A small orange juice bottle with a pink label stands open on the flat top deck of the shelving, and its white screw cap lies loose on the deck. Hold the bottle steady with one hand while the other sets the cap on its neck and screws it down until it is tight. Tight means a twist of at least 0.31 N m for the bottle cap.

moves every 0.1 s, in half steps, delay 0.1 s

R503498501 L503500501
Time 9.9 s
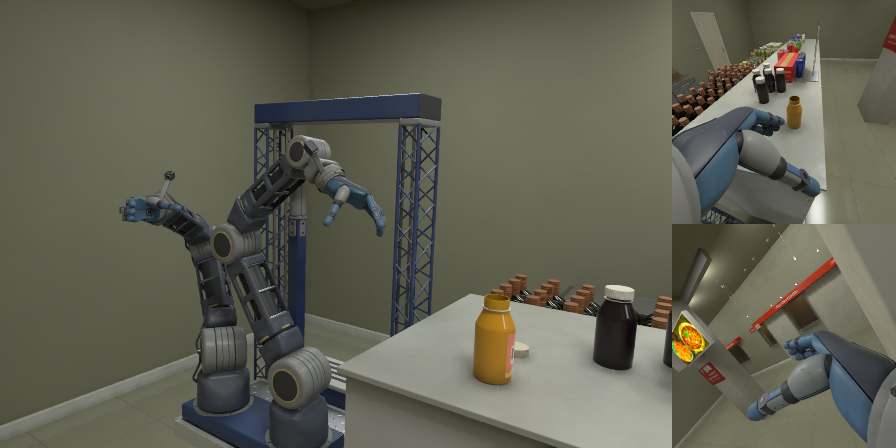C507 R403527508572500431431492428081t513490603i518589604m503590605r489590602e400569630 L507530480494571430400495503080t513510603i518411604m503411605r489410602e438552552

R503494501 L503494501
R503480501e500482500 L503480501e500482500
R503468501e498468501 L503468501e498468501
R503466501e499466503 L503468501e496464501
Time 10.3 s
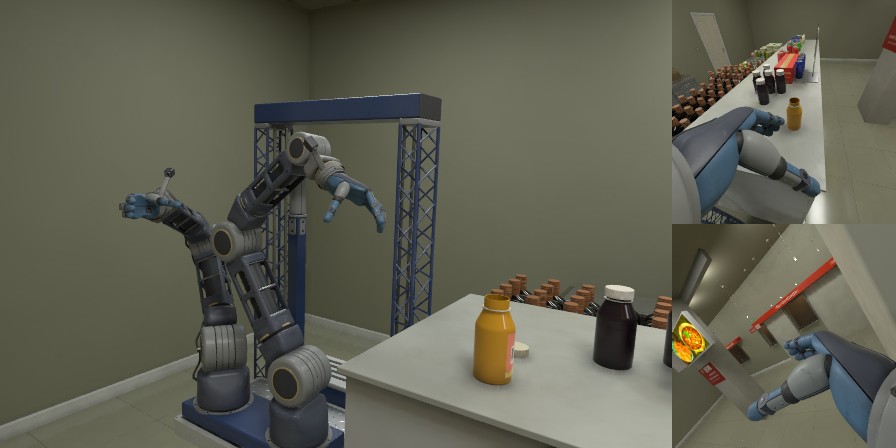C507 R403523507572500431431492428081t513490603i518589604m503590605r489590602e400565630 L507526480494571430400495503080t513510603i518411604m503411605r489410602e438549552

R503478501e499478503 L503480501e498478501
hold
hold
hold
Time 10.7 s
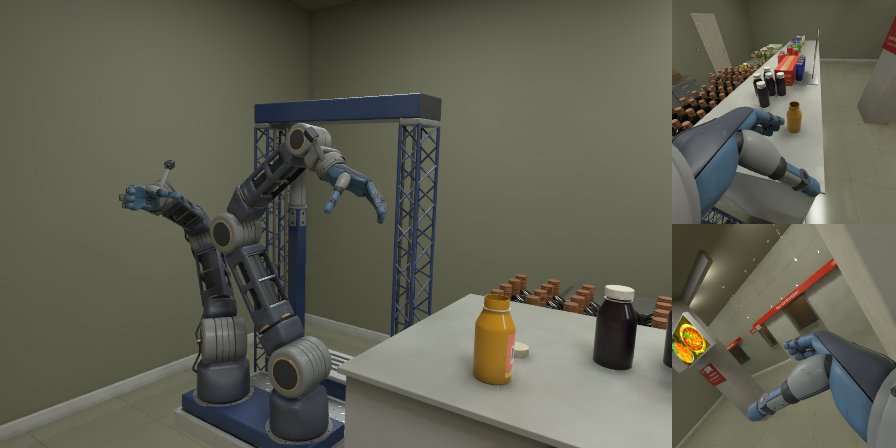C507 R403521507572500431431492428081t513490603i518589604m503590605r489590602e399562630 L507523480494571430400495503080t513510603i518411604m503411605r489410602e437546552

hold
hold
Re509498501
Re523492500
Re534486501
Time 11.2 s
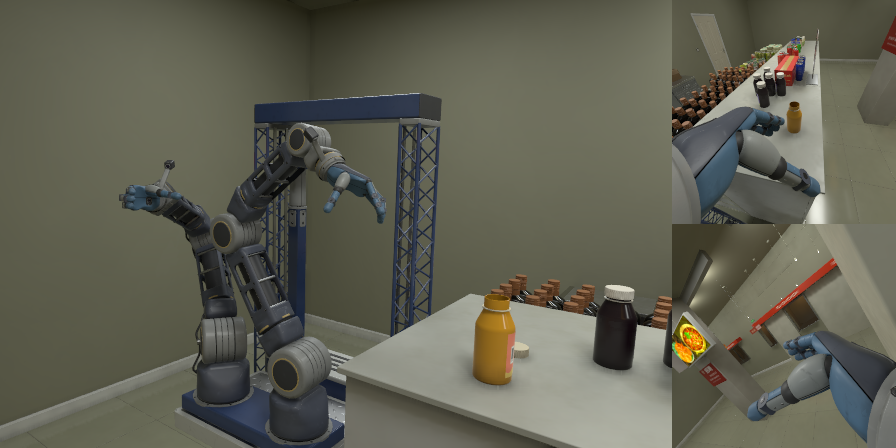C507 R404521507572500431431493428081t513490603i518589604m503590605r489590602e402562630 L507523480494571430400495503080t513510603i518411604m503411605r489410602e438546552

Re540484501
Re544484497
Re545484497
Re549482494
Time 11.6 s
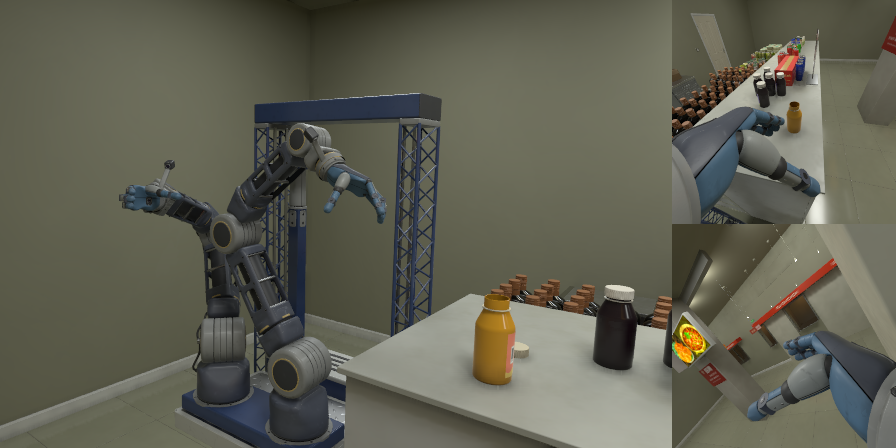C507 R403521507572500431431492428081t513490603i518589604m503590605r489590602e411558629 L507523480494571430400495503080t513510603i518411604m503411605r489410602e438546552

Re552480490
Re555480487
Re558478484
R508502499500498500500e551480482 Lt500496501i500505501m500505500r500505500
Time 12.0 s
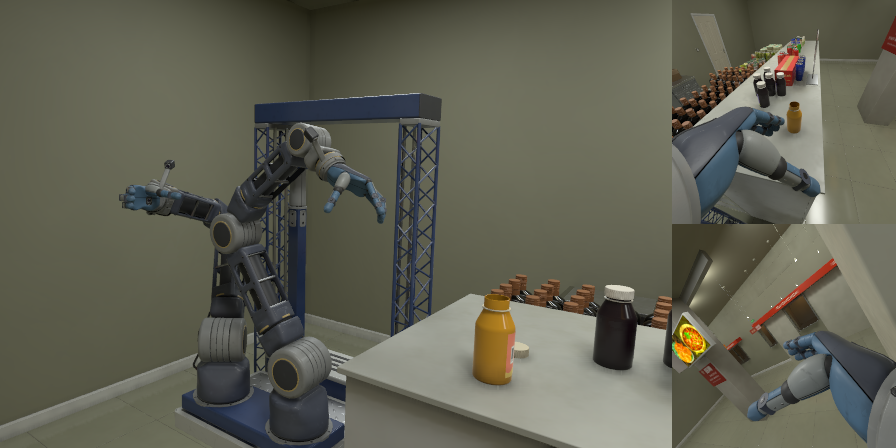C507 R403521507572500431431492428081t513490603i518589604m503590605r489590602e423554626 L507523480494571430400495503080t513510603i518411604m503411605r489410602e438546552

R526508489501494502500e525488487
R549514476501490504500e497494492 Li500506501m500505500r500505500
R572520462502486506500 Lt500495500i500504500m500505500r500505500
R586524455504482505500 L509502501502500499500t500492501i500503500m500501500
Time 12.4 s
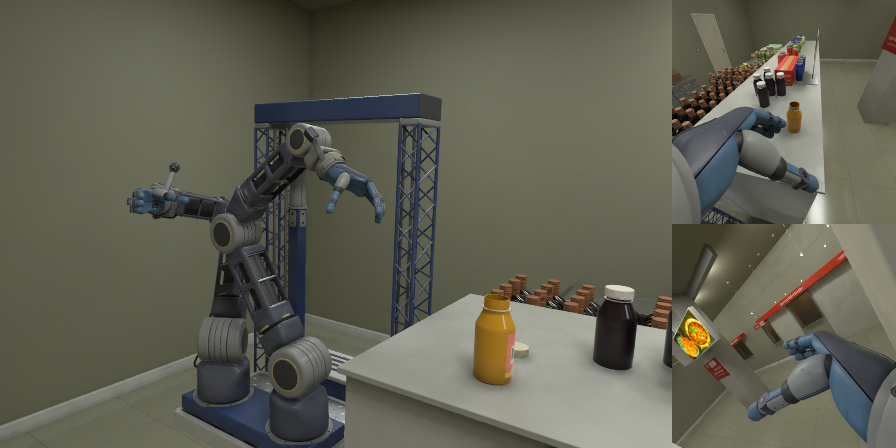C507 R413524502577502436436491424081t513490603i518589604m503590605r489590602e424551624 L507523480494571430400495503075t513505604i518418606m503417605r490416602e437546552

R591528451504480505500 L527510499506504498500t500499500i500500499m500501500r500501500
R591528451502480506500 L550522497511508496500t500494501i500503500m500503500r500501500
R591528451503480508500 L575532495518510496500t500501500i500499500m500502500
R590528449505482507500 L590538492521512495500i500499500
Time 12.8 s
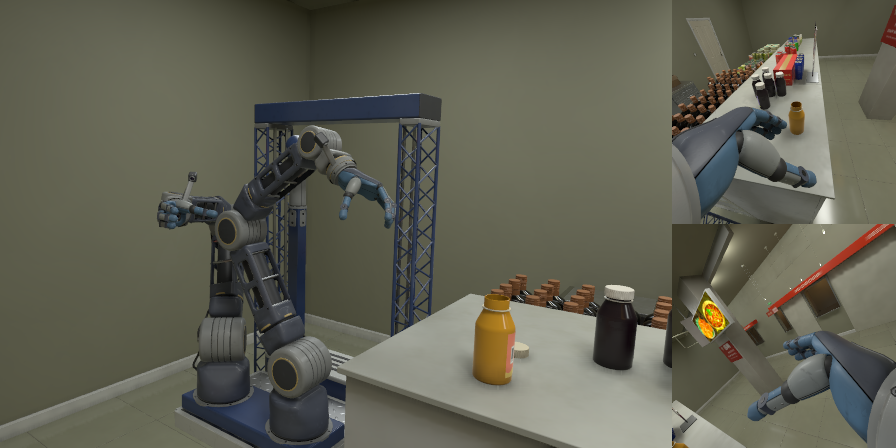C507 R432530492585507448449491415081t513490603i518589604m503590605r489590602e416547617 L517528479493577436400497508067t513500605i518420605m503419605r490419602e443543551

R590528449504482505500 L596542490523514492500i500499500
R590528449502480506500 L595544492525514491500
R590526449502480506500 L595542492525512491500
R588526450502482506500 L594542490523512492500
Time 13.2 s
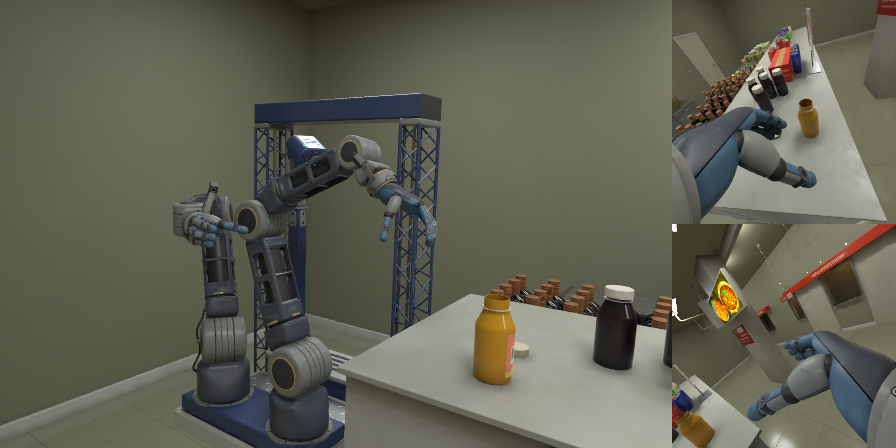C507 R452537481591512461462491408081t513490603i518589604m503590605r489590602e410540603 L537538477492587452402501518070t513502605i518419605m503419605r490419602e457536547

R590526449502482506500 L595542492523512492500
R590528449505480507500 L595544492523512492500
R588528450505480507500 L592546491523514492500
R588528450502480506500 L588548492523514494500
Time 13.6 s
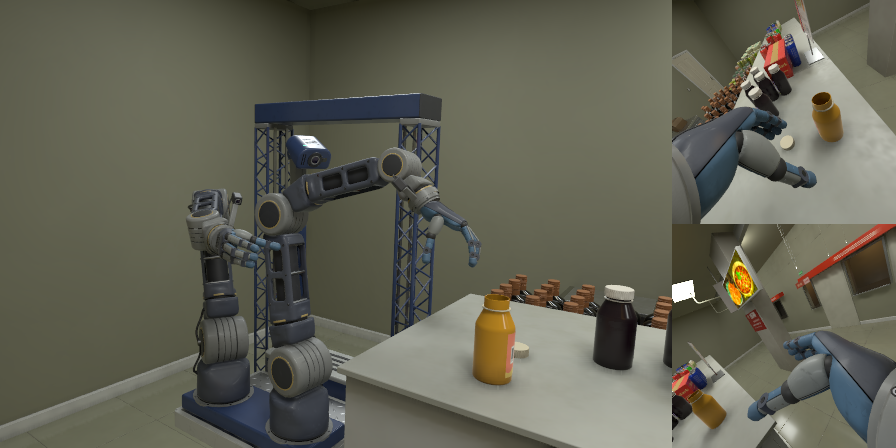C507 R471543470595517475476493403081t513490603i518589604m503590605r489590602e415534585 L557548475493595469404502528070t513502605i518419605m503419605r490419602e470532538

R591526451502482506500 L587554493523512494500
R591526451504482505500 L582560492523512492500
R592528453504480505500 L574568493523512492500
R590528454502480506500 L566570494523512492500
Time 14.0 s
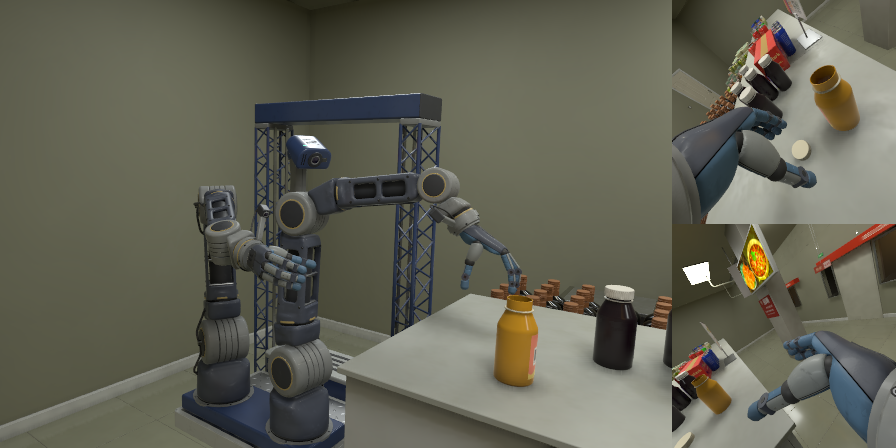C507 R491549459597522489490494401081t513490603i518589604m503590605r489590602e424531566 L574561474496599486407501538070t513502605i518419605m503419605r490419602e482531528

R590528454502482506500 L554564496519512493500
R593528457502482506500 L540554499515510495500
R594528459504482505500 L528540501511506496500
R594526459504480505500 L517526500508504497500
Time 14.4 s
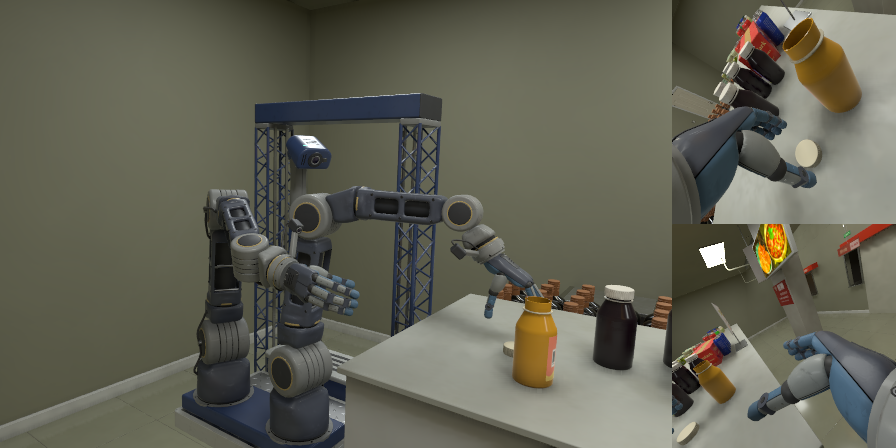C507 R511556449596526504505496400081t513490603i518589604m503590605r489590602e435533548 L584573473499600499410500544070t513502605i518419605m503419605r490419602e489531522

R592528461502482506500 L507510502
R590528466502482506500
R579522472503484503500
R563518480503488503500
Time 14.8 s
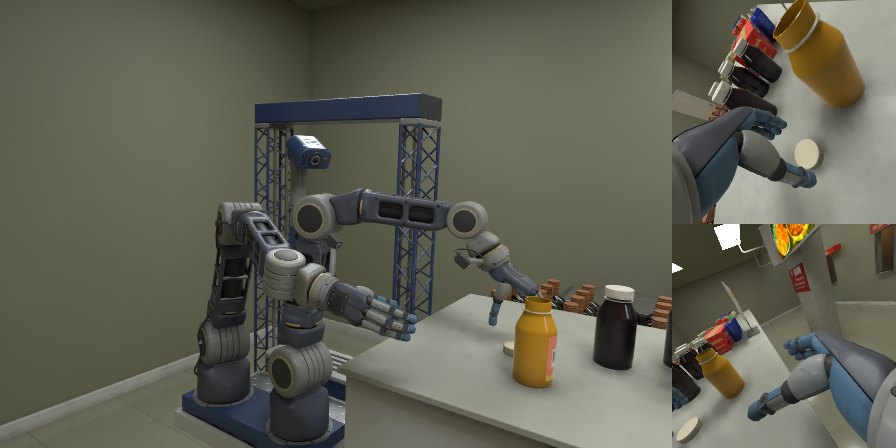C507 R530562441594530518519499402081t513490603i518589604m503590605r489590602e445540531 L585575473500600500411500545070t513502605i518419605m503419605r490419602e490531521

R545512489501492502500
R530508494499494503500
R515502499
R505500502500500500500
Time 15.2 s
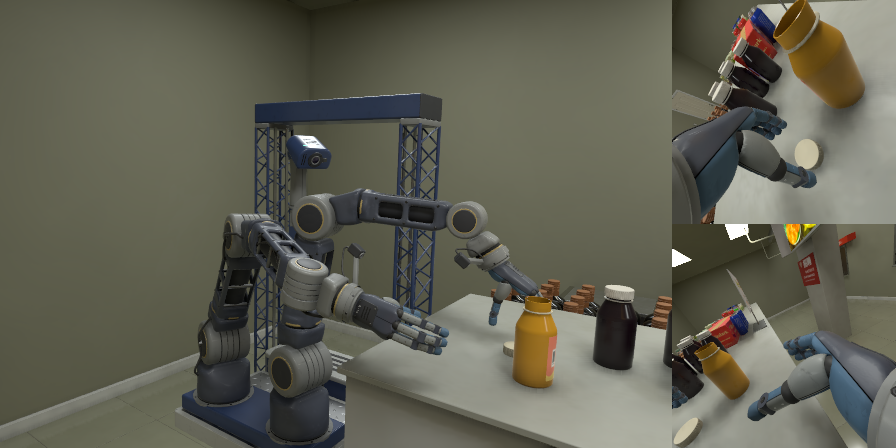C507 R537565439592532522524500403081t513490603i518589604m503590605r489590602e450544526 L585575473500600500411500545070t513502605i518419605m503419605r490419602e490531521

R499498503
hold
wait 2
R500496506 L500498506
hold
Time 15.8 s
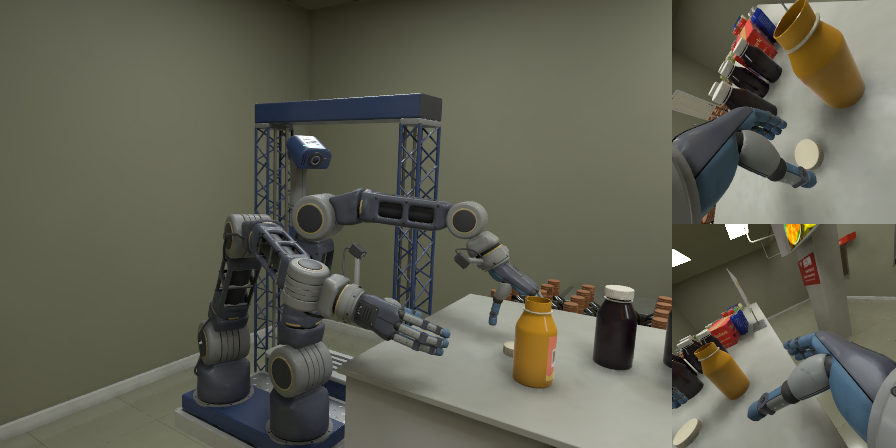C507 R537565439592531522523500403081t513490603i518589604m503590605r489590602e450544526 L585575473500600500411500545070t513502605i518419605m503419605r490419602e490531521

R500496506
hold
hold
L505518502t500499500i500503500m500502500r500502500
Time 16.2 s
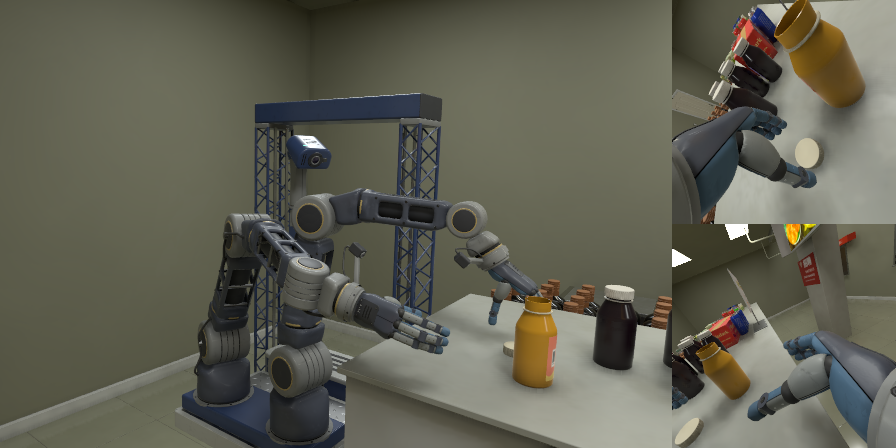C507 R537564439592531522523500403081t513490603i518589604m503590605r489590602e449544526 L585574473500600500411500545070t513502605i518419605m503419605r490419602e490531521

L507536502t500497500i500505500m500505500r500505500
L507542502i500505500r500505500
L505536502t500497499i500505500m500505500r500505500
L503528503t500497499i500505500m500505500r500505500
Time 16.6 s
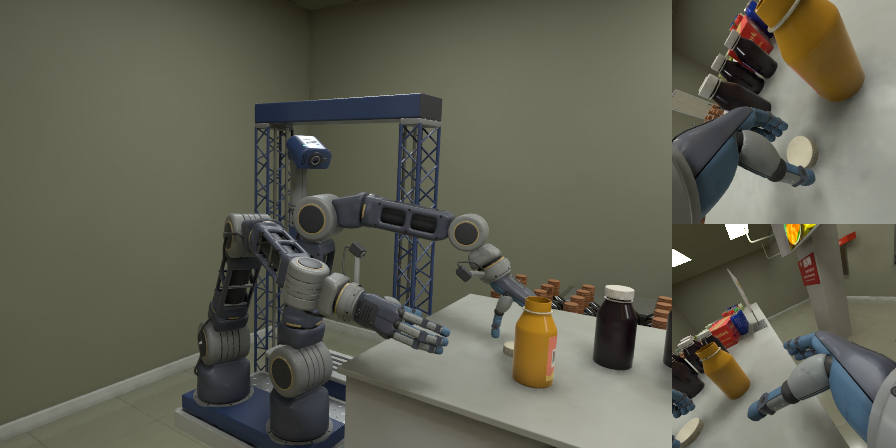C507 R537564439592531522523500403081t513490603i518589604m503590605r489590602e449544526 L586583473500600500411500545061t513499605i518425605m503424605r490424602e491532520

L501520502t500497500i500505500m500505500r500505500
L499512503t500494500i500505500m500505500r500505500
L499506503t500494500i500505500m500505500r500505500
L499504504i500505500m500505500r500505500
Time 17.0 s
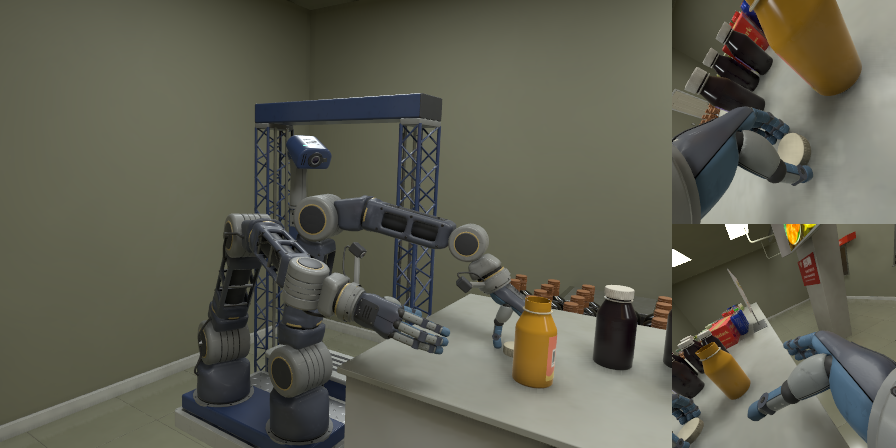C507 R537564439592531522523500403081t513490603i518589604m503590605r489590602e449544526 L586586473500600500411500545049t513493604i517431605m504430605r490430602e491532520

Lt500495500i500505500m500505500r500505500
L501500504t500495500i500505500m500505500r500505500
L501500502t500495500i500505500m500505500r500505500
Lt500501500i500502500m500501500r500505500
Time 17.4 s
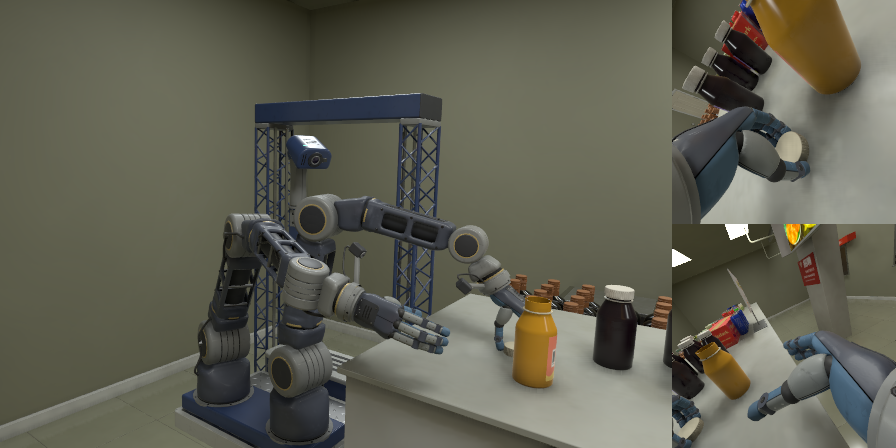C507 R537564439592531522523500403081t513490603i518589604m503590605r489590602e449544526 L586587473500600500411500545041t513490604i517436605m504436605r490436602e491532520

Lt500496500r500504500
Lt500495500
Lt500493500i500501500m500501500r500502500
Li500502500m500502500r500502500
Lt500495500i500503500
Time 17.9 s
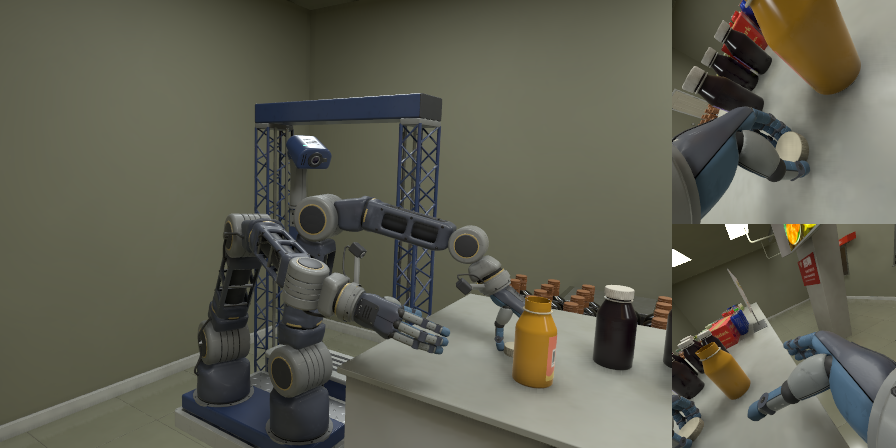C507 R537564439592531522523500403081t513490603i518589604m503590605r489590602e449544526 L586587473500600500411500545040t513489605i518436606m503435606r490441602e491532520

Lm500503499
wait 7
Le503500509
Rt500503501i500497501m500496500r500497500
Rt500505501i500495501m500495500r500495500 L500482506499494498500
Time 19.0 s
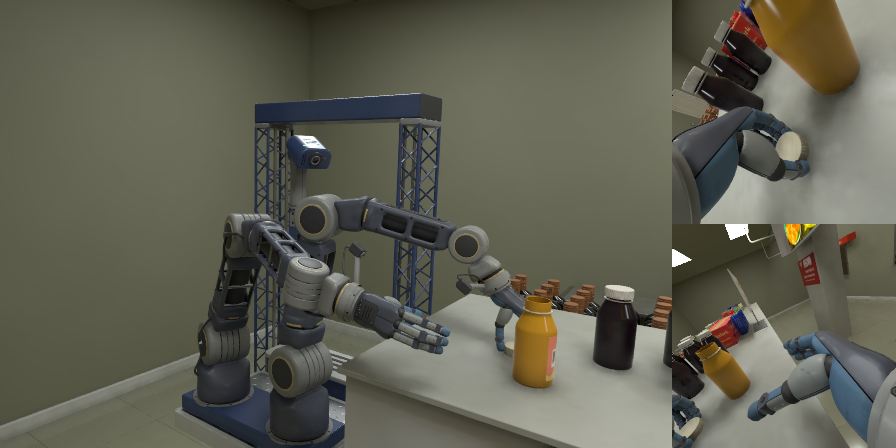C507 R537564439592531522523500403081t513490603i518589604m503590605r489590602e449544526 L586587472500600500411500545040t513489605i518436606m503435605r490442602e491532521

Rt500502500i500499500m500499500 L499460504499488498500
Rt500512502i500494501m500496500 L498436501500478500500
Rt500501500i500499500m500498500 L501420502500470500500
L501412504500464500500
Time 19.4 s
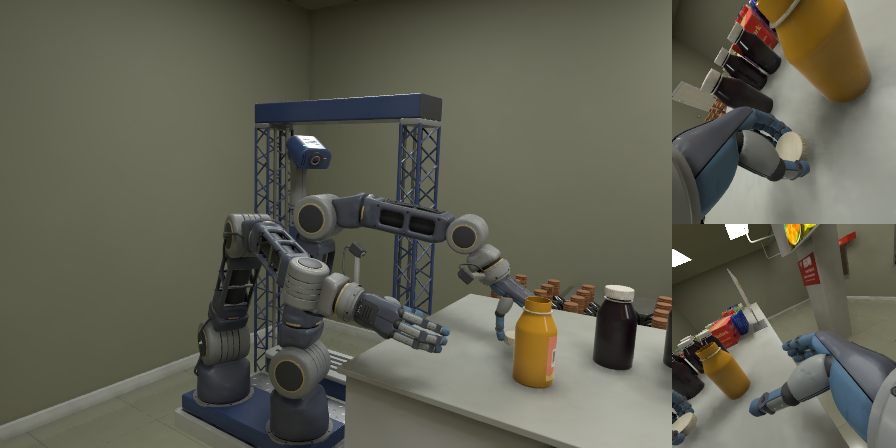C507 R537564439592531522523500403074t513497605i518583606m503585605r490585602e449544526 L586577473500600500406500534040t513489605i518436606m503435605r490442602e490532521

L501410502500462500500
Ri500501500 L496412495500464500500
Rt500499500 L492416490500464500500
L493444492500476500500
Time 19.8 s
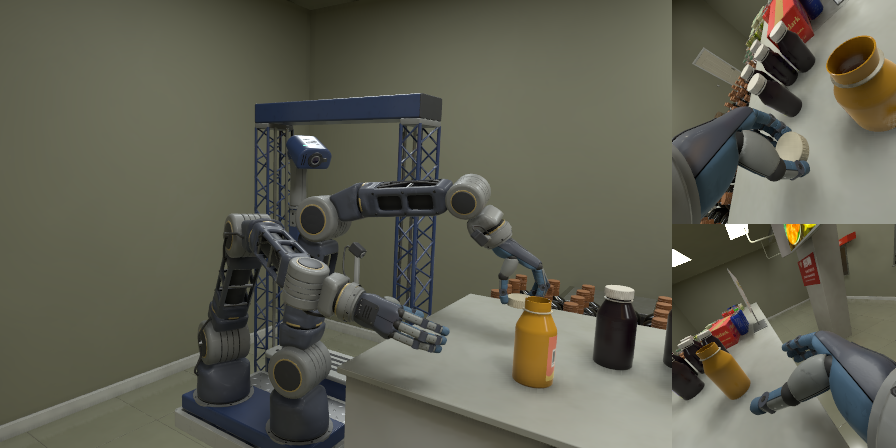C507 R537564439592531522523500403077t513495604i518584605m503584605r490585602e449544526 L586558472500600500400500507040t513489605i518436606m503435605r490442602e494532517

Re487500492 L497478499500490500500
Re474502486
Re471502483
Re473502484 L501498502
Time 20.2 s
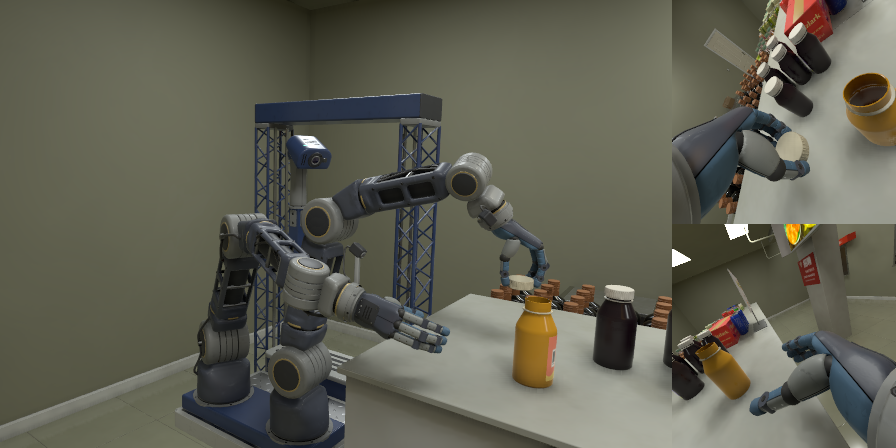C507 R537564439593531522523500403077t513494604i518584605m503584605r490585602e445544524 L585553471500600500400500499040t513489605i518436606m503435605r490442602e496533516

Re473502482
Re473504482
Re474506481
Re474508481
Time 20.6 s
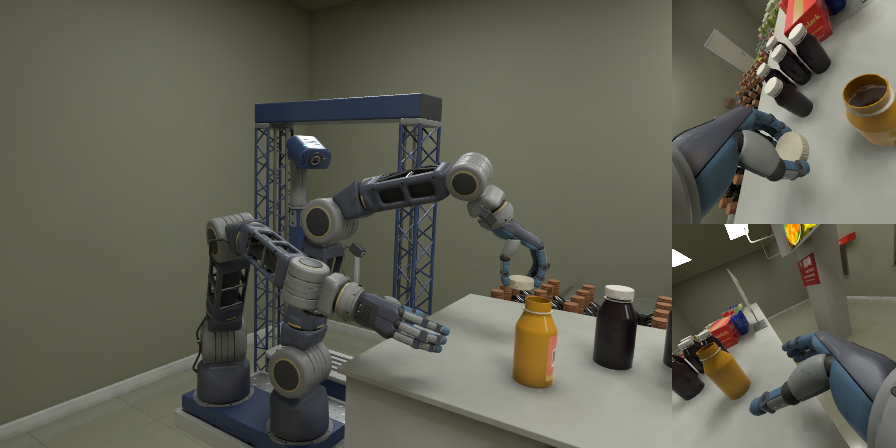C507 R537564439592531522523500403077t513494604i518584605m503584605r490585602e439545520 L585553470500600500400500499040t513489605i518436606m503435605r490442602e496533516

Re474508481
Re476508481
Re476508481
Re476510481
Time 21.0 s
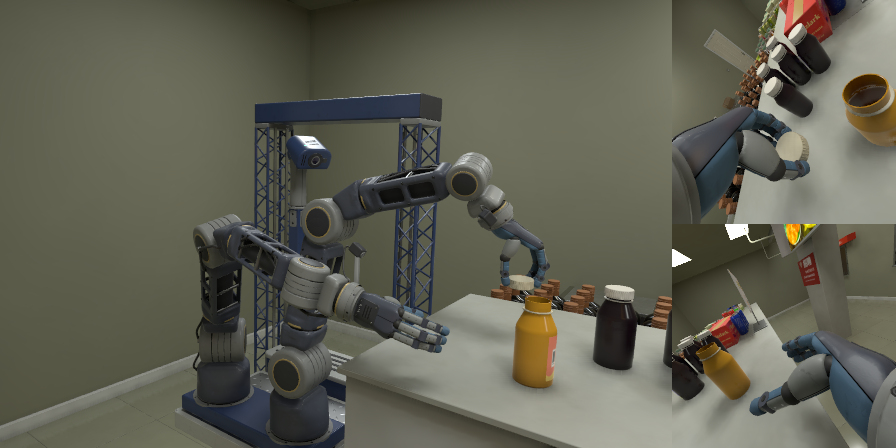C507 R536564439593531522523500403077t513494604i518584605m503584605r490585602e434546516 L585553470500600500400500499040t513489605i518436606m503435605r490442602e496533516

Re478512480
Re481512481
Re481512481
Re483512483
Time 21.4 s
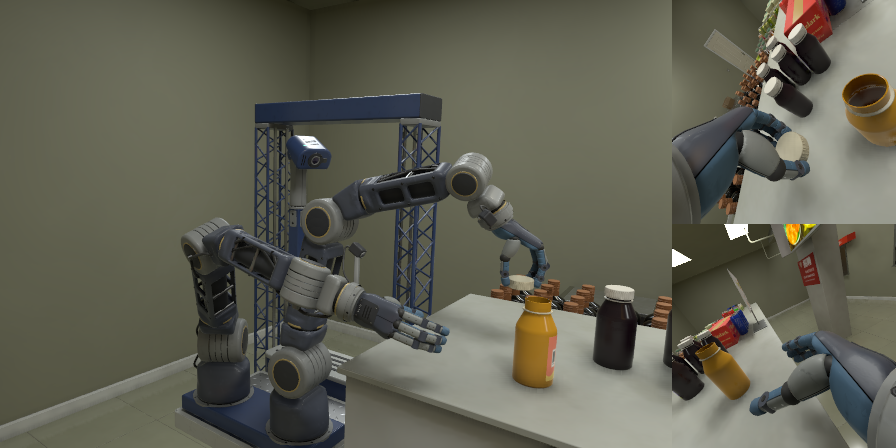C507 R536564439592531522523500403077t513494604i518584605m503584605r490585602e430549512 L585553470500600500400500499040t513489605i518436606m503435605r490442602e496533516

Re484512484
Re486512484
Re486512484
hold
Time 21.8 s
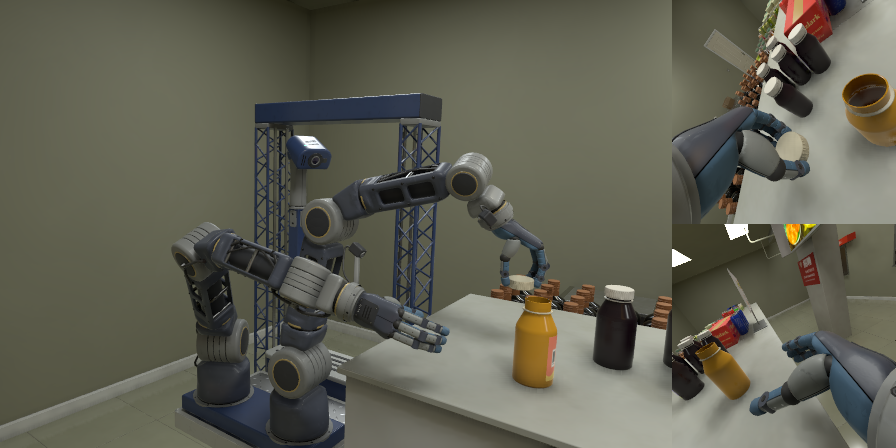C507 R536564439592531522523500403077t513494604i518584605m503584605r490585602e426552509 L585553470500600500400500499040t513489605i518436606m503435605r490442602e496533516

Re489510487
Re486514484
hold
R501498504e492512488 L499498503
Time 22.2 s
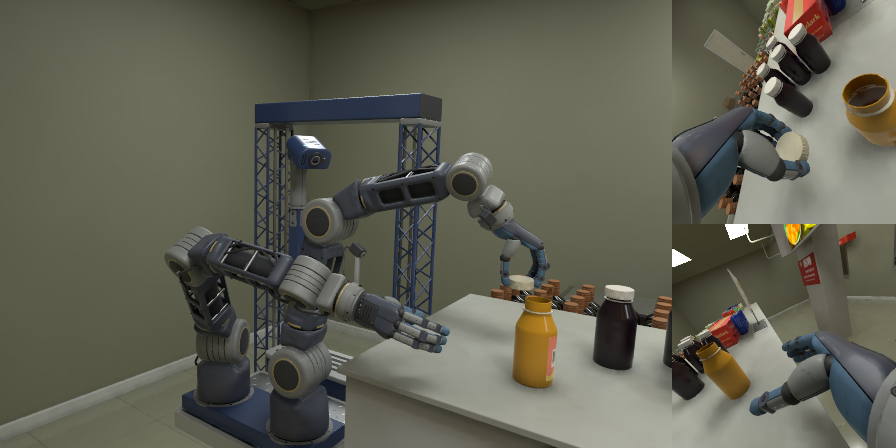C507 R536564439593531522523500403077t513494604i518584605m503584605r490585602e424554507 L585553470500600500400500499040t513489605i518436606m503435605r490442602e496533516

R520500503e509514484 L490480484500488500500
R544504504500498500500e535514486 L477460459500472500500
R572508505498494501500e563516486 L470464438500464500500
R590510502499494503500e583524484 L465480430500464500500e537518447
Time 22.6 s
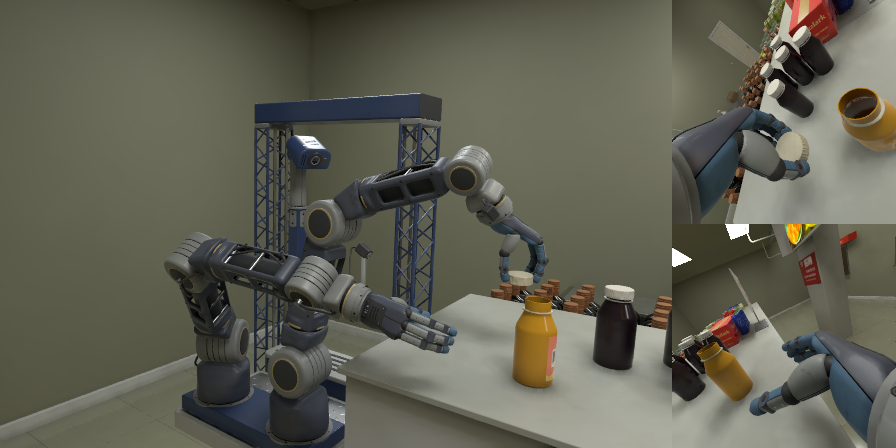C507 R543565439592531523524500403077t513494604i518584605m503584605r490585602e431557503 L582548464500600500401500486040t513489605i518436606m503435605r490442602e500535510

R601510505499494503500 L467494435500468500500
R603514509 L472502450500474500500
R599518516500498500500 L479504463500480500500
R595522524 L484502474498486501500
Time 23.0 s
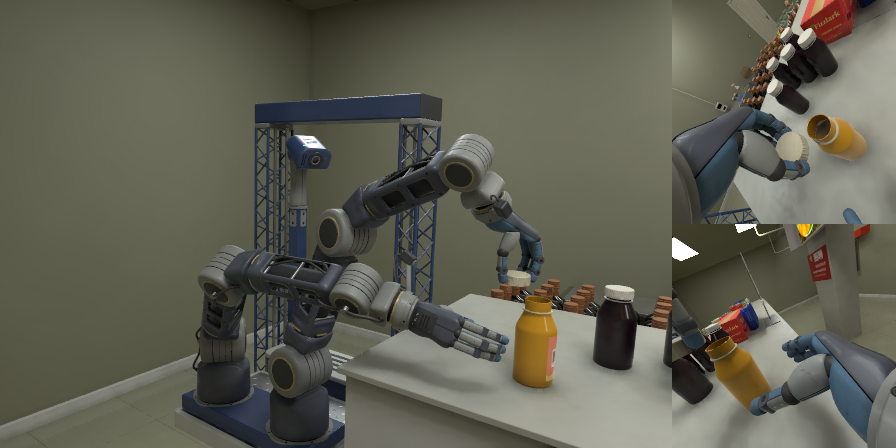C507 R564568440591533527528500404077t513494604i518584605m503584605r490585602e451564501 L575547451500600500406500465040t513489605i518436606m503435605r490442602e505539499

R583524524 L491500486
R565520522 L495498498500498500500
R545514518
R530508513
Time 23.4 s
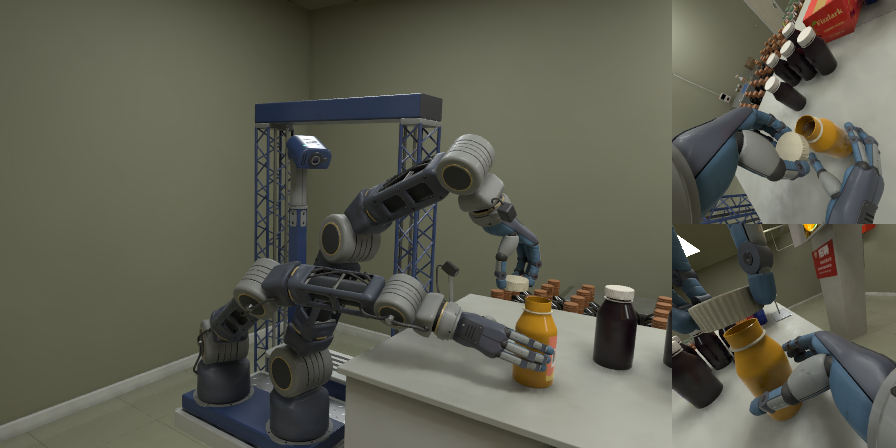C507 R581573444591532527528500404077t513494604i518584605m503584605r490585602e465570503 L573548447500600500408500460040t513489605i518436606m503435605r490442602e506540497

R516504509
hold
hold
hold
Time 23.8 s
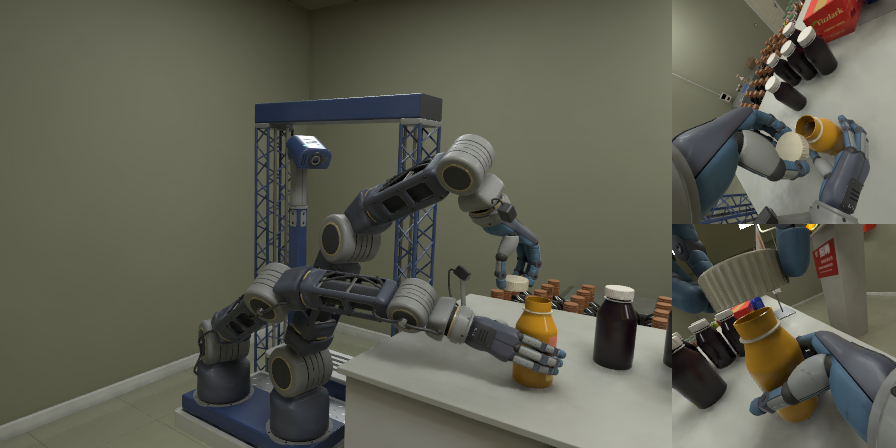C507 R584574445591532527528500404077t513494604i518584605m503584605r490585602e467571503 L573548447500600500408500460040t513489605i518436606m503435605r490442602e506540497

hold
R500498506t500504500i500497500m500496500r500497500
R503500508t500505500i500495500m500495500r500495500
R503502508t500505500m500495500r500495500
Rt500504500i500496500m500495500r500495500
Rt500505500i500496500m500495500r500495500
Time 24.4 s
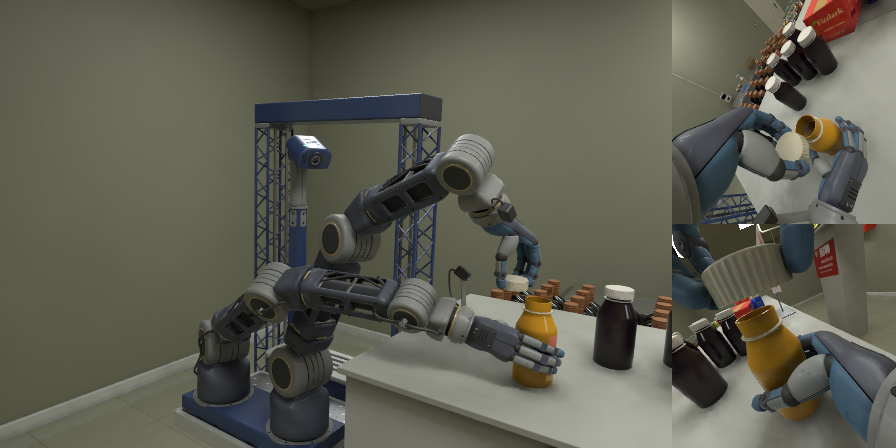C507 R584575445591532527528500404067t513500605i518579605m503579605r490580602e467570504 L573548447500600500408500460040t513489605i518436606m503435605r490442602e506540497

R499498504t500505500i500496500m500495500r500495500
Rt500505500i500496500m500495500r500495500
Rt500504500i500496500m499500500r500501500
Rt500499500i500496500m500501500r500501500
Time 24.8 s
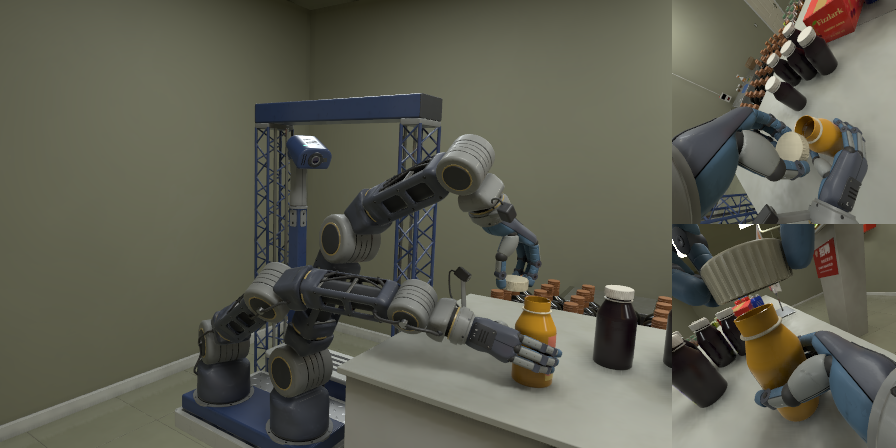C507 R584575445591532527528500404057t513504605i518573605m503575605r490577602e467570504 L573548447500600500408500460040t513489605i518436606m503435605r490442602e506540497

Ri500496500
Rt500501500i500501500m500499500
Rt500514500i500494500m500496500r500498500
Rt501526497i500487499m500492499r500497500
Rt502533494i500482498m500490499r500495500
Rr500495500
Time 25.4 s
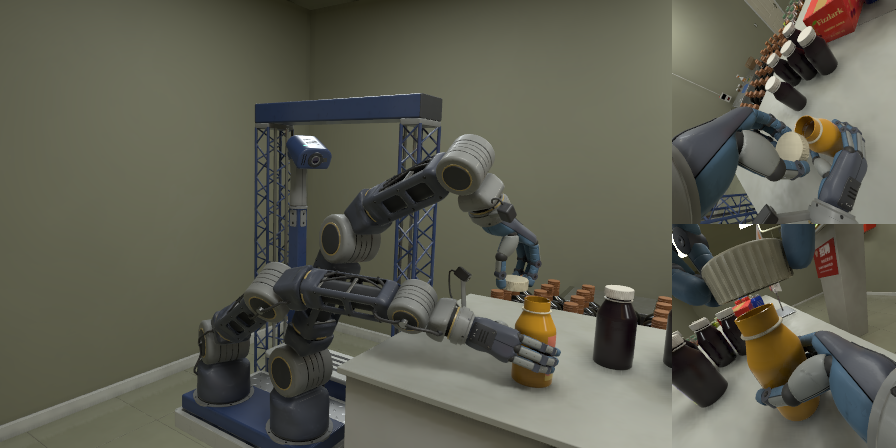C507 R584575445591532527528500404052t513508605i518571605m503574605r490576602e467570504 L573548447500600500408500460040t513489605i518436606m503435605r490442602e506540497

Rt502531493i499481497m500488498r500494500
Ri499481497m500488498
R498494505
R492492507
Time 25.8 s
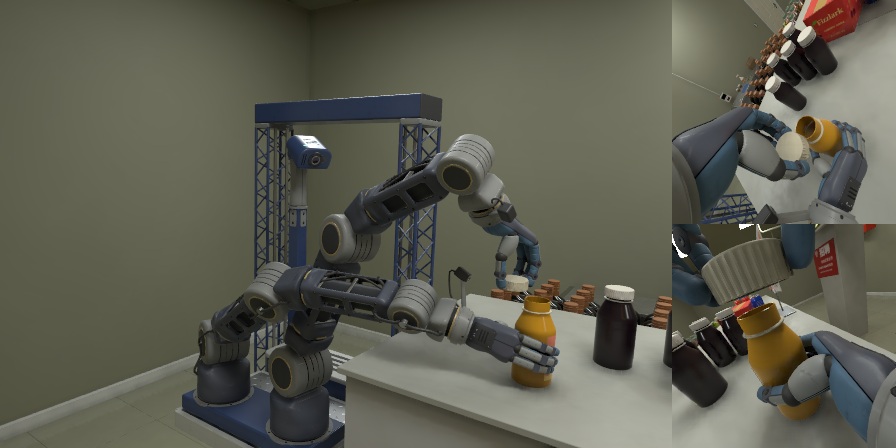C507 R584575446591532527528500404049t513509604i517570605m503572605r489574602e467570504 L573548447500600500408500460040t513489605i518436606m503435605r490442602e506540497

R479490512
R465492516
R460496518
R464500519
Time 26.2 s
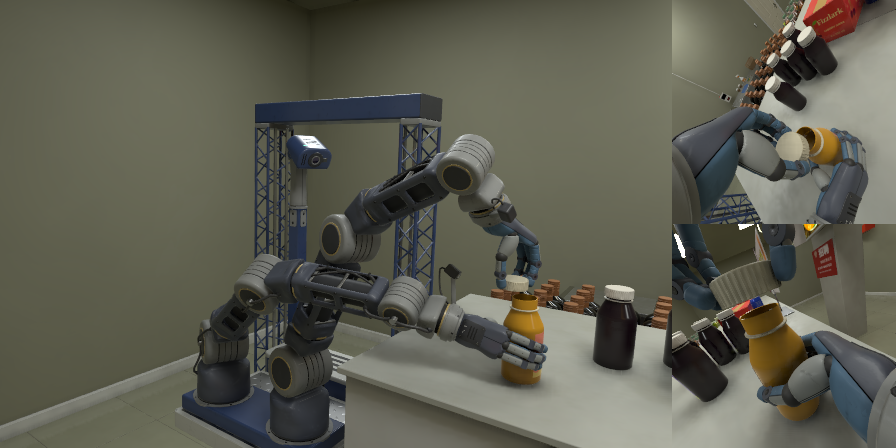C507 R578574448591532527528500404049t513509604i517570605m503572605r489574602e459564504 L573548447500600500408500460040t513489605i518436606m503435605r490442602e506540497

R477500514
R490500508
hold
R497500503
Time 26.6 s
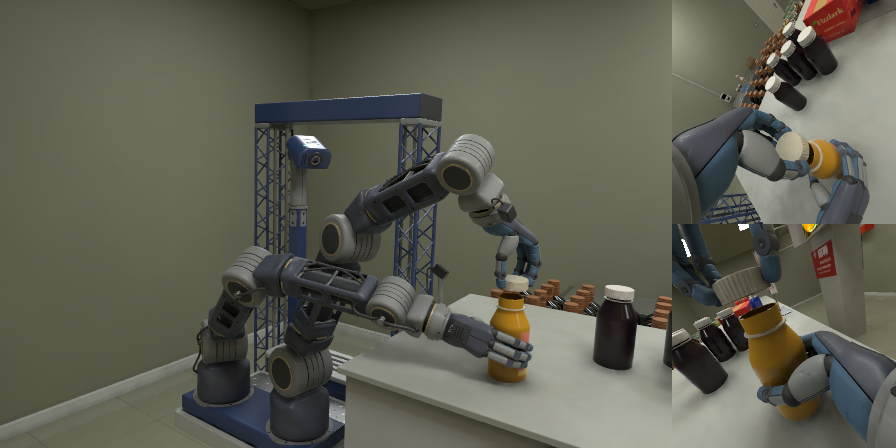C507 R575575449591532527528500404049t513509604i517570605m503572605r489574602e455562504 L573548447500600500408500460040t513489605i518436606m503435605r490442602e506540497

hold
Rt500531493m501489498r501495500
L499500504499500498500t501493499i500504499m500502500
L494506502505500490500t501486497i499508498m500504499
